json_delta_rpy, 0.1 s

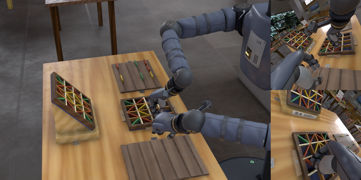R 518 12 40, 0 0 -100, 67 -74 0, 0, tips 15 44 123, 23 51 125, 6 51 125, -10 40 64, -21 39 58. L 541 203 93, -1 -34 -94, -58 77 -27, 24, tips 15 -27 124, 24 -66 125, 6 -66 126, -10 -40 66, -21 -39 60. Base. Camera 832 1222 929, -16 -84 -53, -98 20 -3

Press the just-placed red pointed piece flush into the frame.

{"right": {"position": {"x": -0.1, "y": -0.2, "z": -3.8}, "ring": {"ring_x": 0.0, "ring_y": 0.0, "ring_z": -1.1}, "little": {"little_x": 1.0, "little_y": 0.0, "little_z": -1.4}}}
